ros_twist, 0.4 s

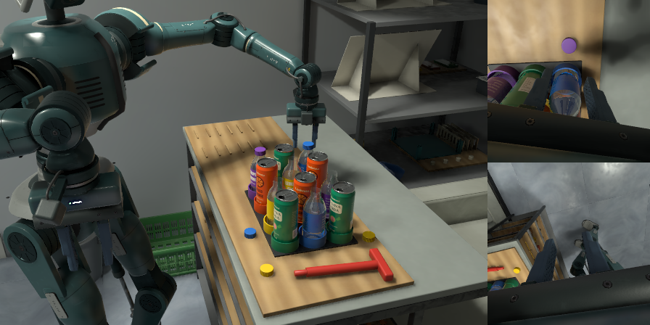R 361 -428 333, 0 0 -100, -85 -53 0, 36. L 494 422 143, 0 0 -100, 96 28 0, 44. Base. Camera 744 -871 763, -29 84 -46, 95 32 -2

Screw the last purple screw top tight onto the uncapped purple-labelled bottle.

right_twist: {linear: {x: 0.000, y: 0.000, z: 0.000}, angular: {x: 0.00, y: 0.00, z: 0.00}}
right_gripper: {position: 0.036}
left_twist: {linear: {x: -0.014, y: 0.032, z: -0.162}, angular: {x: 0.00, y: 0.00, z: 1.12}}
left_gripper: {position: 0.044}
cmd_vel: {linear: {x: 0.000, y: 0.000}, angular: {z: 0.000}}
